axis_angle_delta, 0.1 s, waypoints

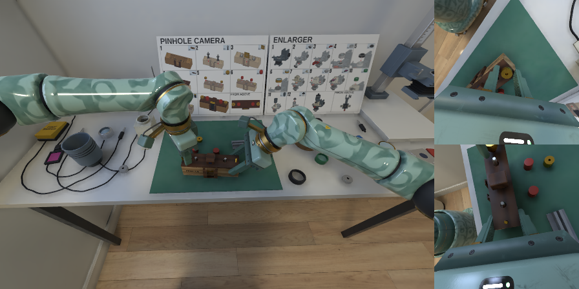R 503 -36 40, 1 61 -79, 100 -1 0, 48. L 504 110 70, 0 0 -100, 82 57 0, 31. Base. Head 2 49. Camera 204 3 473, 65 2 -76, 4 -100 0

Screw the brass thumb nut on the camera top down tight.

right position: 0.1 0.0 0.0; rotation: 0.41 -0.53 -0.74 0.3; gripper: 3.8
left position: 0.0 0.1 0.0; rotation: 0.00 0.01 -1.00 7.0; gripper: 0.0
base: 0.0 0.0 0.0
head: 0.3 0.0
